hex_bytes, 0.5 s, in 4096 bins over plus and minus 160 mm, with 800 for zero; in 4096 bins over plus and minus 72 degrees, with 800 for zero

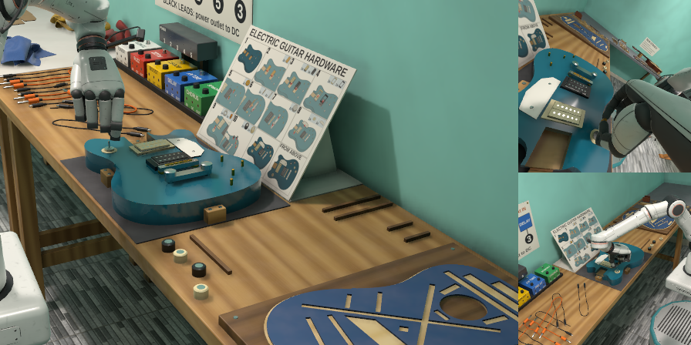R -300 639 1599, 3 100 -9, 29 -9 -95, 0, tips 25 52 155, 26 80 157, 9 63 94, -14 59 84, -31 58 76. Base. Camera 1520, 1 41 91, 100 -2 0

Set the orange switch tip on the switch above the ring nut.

74271F82D8087FF81AFFF800800800800800800800800800800800800800800800800800800
